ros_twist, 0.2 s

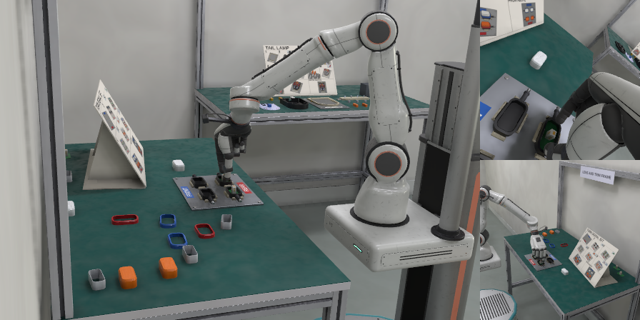R 436 -331 848, -1 2 -100, -6 -100 -1, 24, tips 21 34 177, 22 95 178, 9 64 96, -14 57 86, -31 56 78. Base. Camera 966 1349 1459, -31 -90 -31, -95 31 4

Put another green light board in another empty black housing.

twist: {linear: {x: 0.003, y: -0.002, z: 0.058}, angular: {x: 0.00, y: 0.00, z: 0.00}}
gripper: {position: 0.026}
thumb: {thumb_x: 0.002, thumb_y: 0.008, thumb_z: 0.000}
index: {index_x: 0.000, index_y: 0.000, index_z: 0.000}
middle: {middle_x: 0.000, middle_y: 0.000, middle_z: 0.027}
ring: {ring_x: 0.001, ring_y: -0.002, ring_z: 0.007}
little: {little_x: 0.000, little_y: 0.000, little_z: 0.000}
cmd_vel: {linear: {x: 0.000, y: 0.000}, angular: {z: 0.00}}
